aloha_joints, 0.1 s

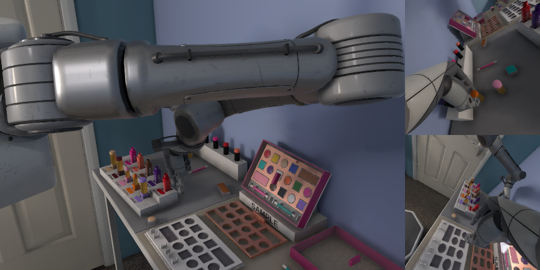R joints 78 64 -95 130 -119 33 -155, 404 -96 162, 0 0 -100, 37 93 0, 14, tips 15 30 134, 16 72 136, 7 47 80, -11 43 71. L joints 57 35 -50 51 99 -67 -70, 746 230 44, 0 0 -100, -14 99 0, 7, tips 15 -32 135, 17 -65 136, 7 -47 80, -11 -43 71. Torso joints 791. Camera -79 -683 614, 64 66 -39, 71 -71 -3
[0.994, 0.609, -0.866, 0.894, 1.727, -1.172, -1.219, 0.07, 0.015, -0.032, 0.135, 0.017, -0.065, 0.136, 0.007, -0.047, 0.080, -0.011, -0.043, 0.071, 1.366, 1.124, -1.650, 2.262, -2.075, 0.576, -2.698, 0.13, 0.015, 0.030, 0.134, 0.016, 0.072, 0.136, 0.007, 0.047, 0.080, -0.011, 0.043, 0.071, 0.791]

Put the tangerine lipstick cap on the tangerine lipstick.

[1.008, 0.639, -0.901, 0.935, 1.759, -1.161, -1.193, 0.00, 0.016, -0.045, 0.131, 0.018, -0.054, 0.132, 0.007, -0.047, 0.077, -0.011, -0.043, 0.069, 1.363, 1.123, -1.650, 2.262, -2.079, 0.576, -2.696, 0.13, 0.015, 0.029, 0.134, 0.016, 0.071, 0.136, 0.007, 0.047, 0.080, -0.011, 0.043, 0.071, 0.792]
